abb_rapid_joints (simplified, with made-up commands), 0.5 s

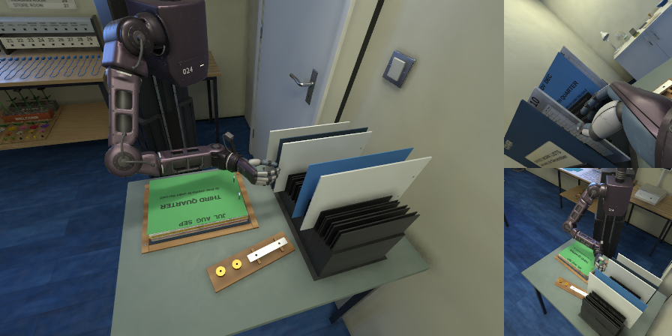R joints 17 36 -63 108 114 54 11, 488 -50 176, 71 71 4, 71 -71 0, 13, tips 12 26 104, 18 52 105, 4 52 105, -11 53 102, -23 54 92. Torso joints 737. Base. Camera 703 -518 660, -39 61 -70, 81 59 6
MoveAbsJ [16.7,35.7,-63.5,107.7,113.5,53.7,11.1], v10, fine, tool0;
g_MoveTo 13.0;
Set_thumb [12.3,26.5,104.1];
Set_index [17.7,52.2,105.4];
Set_middle [3.7,52.0,104.7];
Set_ring [-10.6,52.8,101.8];
Set_little [-23.3,54.1,91.6];
Set_torso [737.4];
Set_base [0.0,0.0,0.0];

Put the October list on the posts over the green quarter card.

MoveAbsJ [17.6,33.8,-63.5,106.3,114.3,53.5,9.9], v30, fine, tool0;
g_MoveTo 12.8;
Set_thumb [12.8,25.7,104.2];
Set_index [17.7,52.3,105.4];
Set_little [-23.4,54.7,91.7];
Set_base [0.0,0.1,0.0];
